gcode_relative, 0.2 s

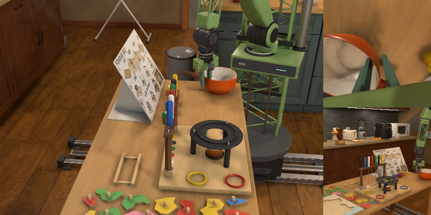R 524 -157 45, -4 4 -100, 78 -63 -6, 26. Base. Camera 2196 350 885, -80 -35 -49, -40 92 0

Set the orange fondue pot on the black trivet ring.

G91 G1 X0.3 Y-0.3 Z-0.2 A0.0 B0.0 C0.3 S1.7
